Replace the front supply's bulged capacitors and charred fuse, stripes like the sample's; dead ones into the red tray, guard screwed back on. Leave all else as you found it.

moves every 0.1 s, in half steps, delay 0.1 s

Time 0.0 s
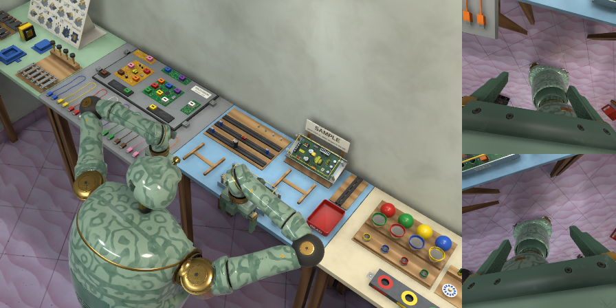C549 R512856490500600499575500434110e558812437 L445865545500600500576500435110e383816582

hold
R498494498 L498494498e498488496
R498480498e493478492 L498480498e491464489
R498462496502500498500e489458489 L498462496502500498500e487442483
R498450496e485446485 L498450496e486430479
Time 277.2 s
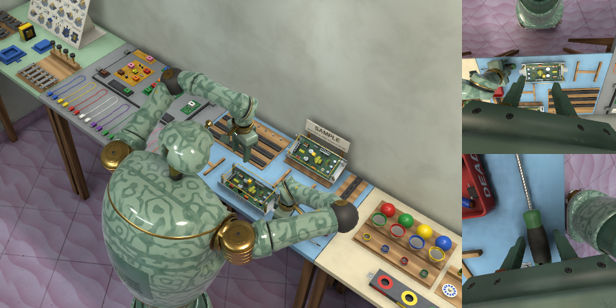C549 R556902516500600500443500418052e586807463 L514824536500600500443500582050e457781578

hold
hold
R500478500
R500456500
R498432498
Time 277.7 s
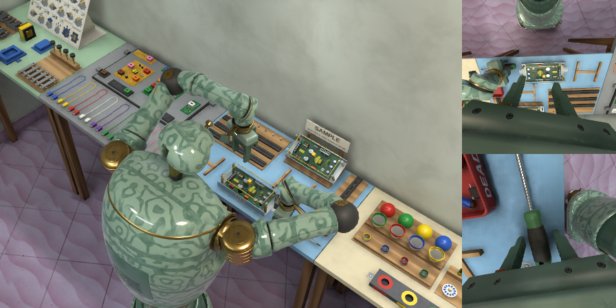C549 R556900517500600500443500418052e586806462 L514824536500600500443500582050e457781579

R498416498
R498410498
R498414498
R498430500
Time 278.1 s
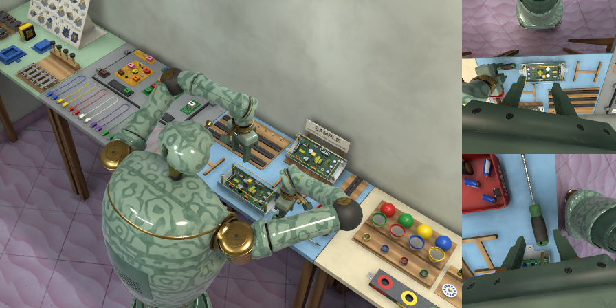C549 R556883516500600501443501418052e586797457 L514824536500600500443500582050e457781579

R498452498
R498474498
R500492500
hold
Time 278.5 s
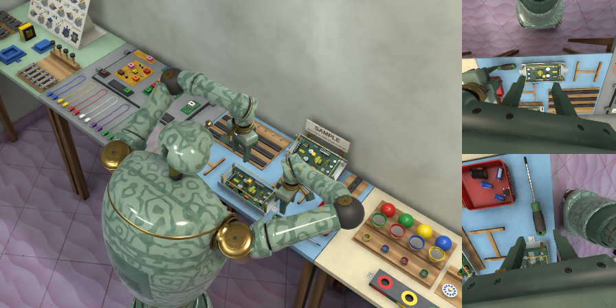C549 R556871516500600500443500418052e585791454 L514824536500600500443500582050e457781579

hold
hold
hold
hold
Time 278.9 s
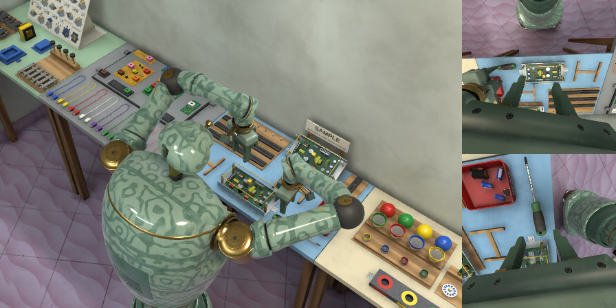C549 R556871516500600500443500418052e585791455 L514824536500600500443500582050e457781579

hold
hold
hold
hold
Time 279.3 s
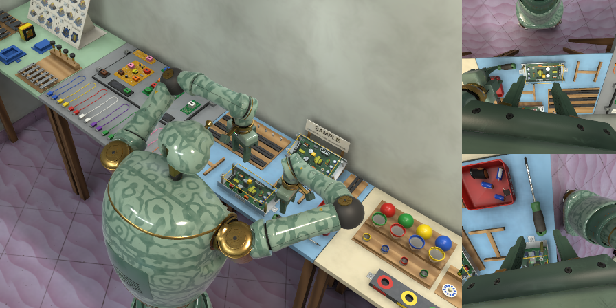C549 R556872516500600500443500418052e585791455 L514824536500600500443500582050e457781578

done
